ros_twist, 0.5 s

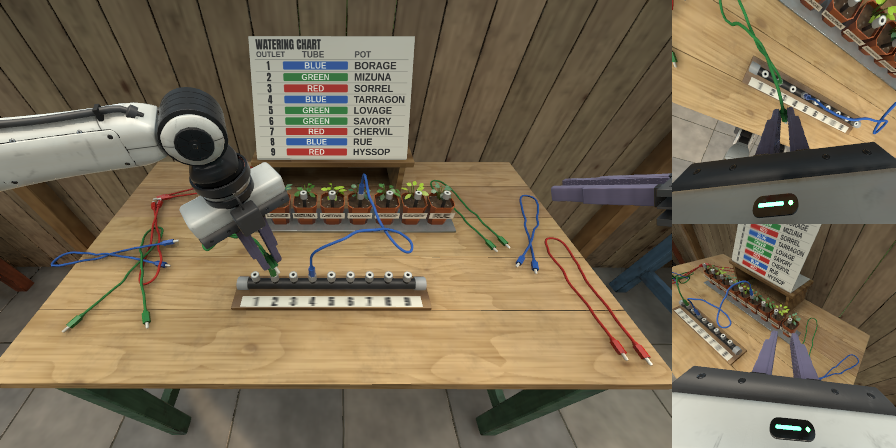R 514 -379 287, 70 45 -56, 54 -84 0, 24. L 452 118 185, 11 -11 -99, 59 -79 16, 13. Base. Head 0 45. Camera 151 0 574, 70 0 -71, 0 -100 0

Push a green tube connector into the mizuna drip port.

right_twist: {linear: {x: 0.000, y: 0.000, z: 0.000}, angular: {x: 0.00, y: 0.00, z: 0.00}}
right_gripper: {position: 0.024}
left_twist: {linear: {x: 0.227, y: -0.030, z: 0.096}, angular: {x: 0.39, y: -1.10, z: -0.57}}
left_gripper: {position: 0.000}
cmd_vel: {linear: {x: 0.000, y: 0.000}, angular: {z: 0.000}}
head: {pan: 0.00, tilt: 0.00}
